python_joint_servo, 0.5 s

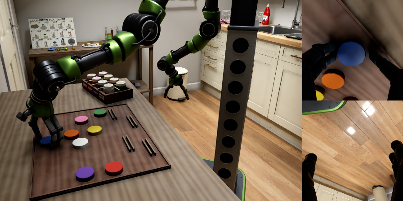R joints 3 -9 66 -9 -97 3, 246 -268 661, -2 -16 -99, 100 -1 -2, 126, tips 0 -75 146, 12 74 147, -12 74 147. L joints 58 31 47 38 -67 101, 436 682 846, -3 1 -100, 99 -16 -3, 58, tips 0 38 145, 12 -37 146, -12 -37 146. Torso joints 735. Base. Camera -155 1281 1308, 32 -86 -39, -94 -35 0
right.servo_j([0.057, -0.163, 1.147, -0.150, -1.698, 0.049])
right.gripper.move(0.126)
right.move_thumb(0.000, -0.075, 0.146)
right.move_index(0.012, 0.074, 0.147)
right.move_middle(-0.012, 0.074, 0.147)
left.servo_j([1.015, 0.544, 0.829, 0.669, -1.175, 1.757])
left.gripper.move(0.058)
left.move_thumb(0.000, 0.038, 0.145)
left.move_index(0.012, -0.037, 0.146)
left.move_middle(-0.012, -0.037, 0.146)
torso.move(0.735)
base.move(0.000, 0.000, 0.000)

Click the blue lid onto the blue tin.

right.servo_j([0.056, -0.164, 1.149, -0.150, -1.699, 0.050])
left.servo_j([1.014, 0.545, 0.824, 0.665, -1.173, 1.758])
left.gripper.move(0.030)
left.move_thumb(0.000, 0.032, 0.145)
left.move_index(0.012, -0.027, 0.147)
left.move_middle(-0.012, -0.027, 0.146)
